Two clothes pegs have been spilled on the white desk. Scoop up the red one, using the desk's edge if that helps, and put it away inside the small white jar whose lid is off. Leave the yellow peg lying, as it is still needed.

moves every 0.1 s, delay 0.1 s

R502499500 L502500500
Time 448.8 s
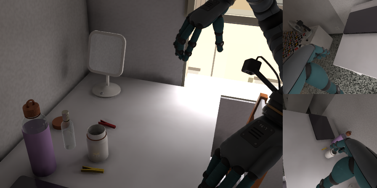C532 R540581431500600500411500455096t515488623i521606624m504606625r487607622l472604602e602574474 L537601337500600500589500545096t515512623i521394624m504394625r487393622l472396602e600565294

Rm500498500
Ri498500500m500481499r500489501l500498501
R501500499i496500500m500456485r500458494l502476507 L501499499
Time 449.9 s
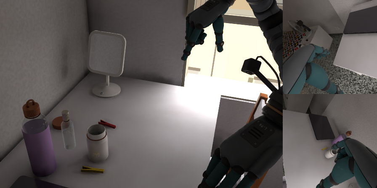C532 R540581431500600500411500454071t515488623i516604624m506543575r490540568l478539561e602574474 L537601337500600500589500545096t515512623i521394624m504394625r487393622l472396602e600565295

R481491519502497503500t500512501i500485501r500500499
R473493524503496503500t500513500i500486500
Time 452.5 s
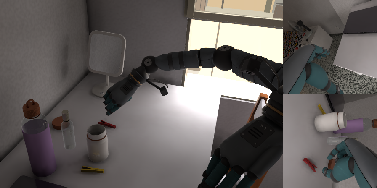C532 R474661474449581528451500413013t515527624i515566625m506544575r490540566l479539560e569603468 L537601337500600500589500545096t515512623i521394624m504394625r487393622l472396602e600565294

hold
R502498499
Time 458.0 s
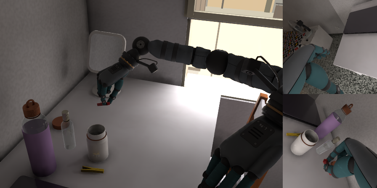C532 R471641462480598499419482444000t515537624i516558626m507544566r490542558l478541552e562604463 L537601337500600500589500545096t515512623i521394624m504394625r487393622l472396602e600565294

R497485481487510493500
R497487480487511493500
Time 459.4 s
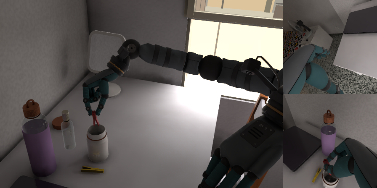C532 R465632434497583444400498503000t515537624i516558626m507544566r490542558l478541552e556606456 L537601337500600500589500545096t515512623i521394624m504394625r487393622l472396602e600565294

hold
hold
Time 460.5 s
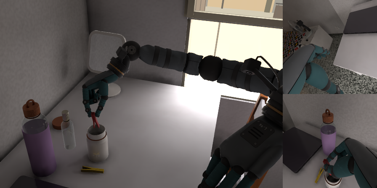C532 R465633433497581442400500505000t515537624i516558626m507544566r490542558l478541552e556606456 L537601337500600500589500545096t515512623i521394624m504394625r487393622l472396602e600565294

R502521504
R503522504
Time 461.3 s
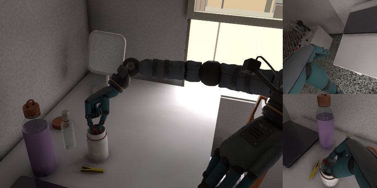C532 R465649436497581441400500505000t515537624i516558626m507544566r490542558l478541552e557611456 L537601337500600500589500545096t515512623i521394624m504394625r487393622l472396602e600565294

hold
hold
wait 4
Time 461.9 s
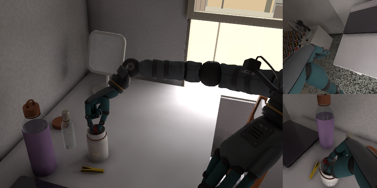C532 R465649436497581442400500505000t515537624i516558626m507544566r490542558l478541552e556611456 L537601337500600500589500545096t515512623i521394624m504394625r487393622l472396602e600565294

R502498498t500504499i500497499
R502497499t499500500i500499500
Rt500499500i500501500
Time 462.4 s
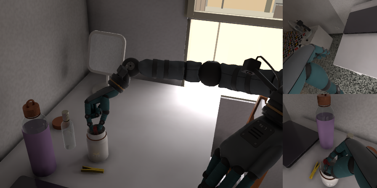C532 R464648436497581442400500505001t515536625i516559626m507544566r490542558l478541552e556611456 L537601337500600500589500545096t515512623i521394624m504394625r487393622l472396602e600565294

R503497499t501497500i500503500
R504490500t500494500i499506499m500500502r500500502l500499502
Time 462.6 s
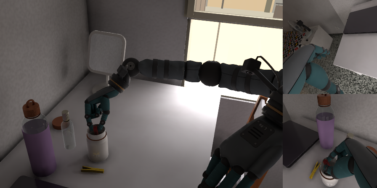C532 R465648436497581442400500505002t515535625i516560626m507544566r490542558l478541552e557611456 L537601337500600500589500545096t515512623i521394624m504394625r487393622l472396602e600565294

R507481503t500499500i500501499l500499504
R514470509t500495500i500504500m500500502r500497504
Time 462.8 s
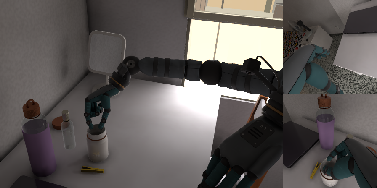C532 R465646436497581442400500505007t515531625i515563626m507544567r490542559l478541554e557610457 L537601337500600500589500545096t515512623i521394624m504394625r487393622l472396602e600565294

R521464515t500498500i500501500m500500502r500497504l500500503
R528468520t500492500i500507500m500500502
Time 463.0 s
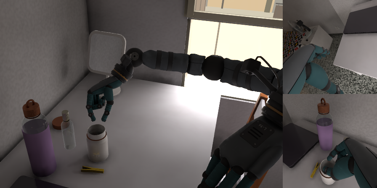C532 R467640438497581442400500505007t515531625i516563626m507544568r490541560l478540556e559607460 L537601337500600500589500545096t515512623i521394624m504394625r487393622l472396602e600565294

R531475523t500499500i500501500m500500502r500500502l501500502
R529483521t500494500i499506500m500500502
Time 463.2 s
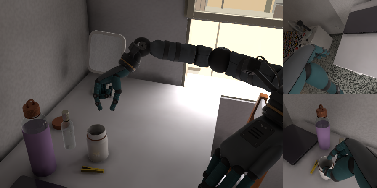C532 R475632444497581442400500505014t515527625i516567626m507544569r490539563l478540557e565603465 L537601337500600500589500545096t515512623i521394624m504394625r487393622l472396602e600565294

R524490517t500494500i499506500m500500502r500501501
R514496509m500500502r500501501l500499501
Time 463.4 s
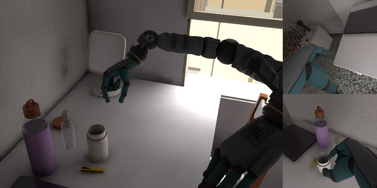C532 R480629448497581442400500505017t515525625i515569626m507544570r490539564l479540558e571598469 L537601337500600500589500545096t515512623i521394624m504394625r487393622l472396602e600565294

R505498502m500500502r500501501
Rm500500502r500501501
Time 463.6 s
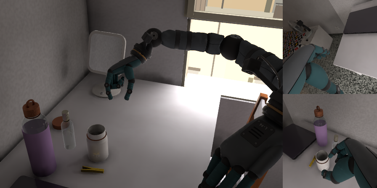C532 R482628450497581442400500505023t515521625i515573626m507544572r490540565l478540559e574595471 L537601337500600500589500545096t515512623i521394624m504394625r487393622l472396602e600565294

Rr500500501l501500501
Rm500500502r500500501
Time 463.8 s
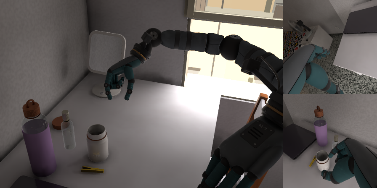C532 R482628450497581442400500505023t515520625i515574626m507544573r490540565l478539559e574595471 L537601337500600500589500545096t515512623i521394624m504394625r487393622l472396602e600565294

hold
R502500500
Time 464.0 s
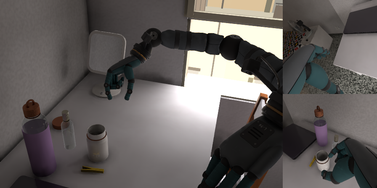C532 R482628450497581442400500505024t515520625i515574626m507544574r490540566l479539560e574595471 L537601337500600500589500545096t515512623i521394624m504394625r487393622l472396602e600565294

hold
R502500500
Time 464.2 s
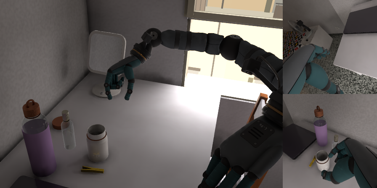C532 R482628450497581442400500505024t515520625i515574626m507544574r490540566l479539560e574595471 L537601337500600500589500545096t515512623i521394624m504394625r487393622l472396602e600565294

hold
hold
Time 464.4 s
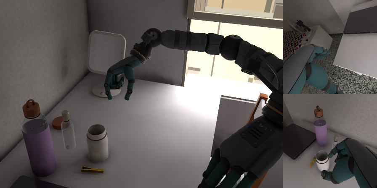C532 R482628450497581442400500505024t515520625i515574626m507544574r490540566l479539560e574595471 L537601337500600500589500545096t515512623i521394624m504394625r487393622l472396602e600565294

done
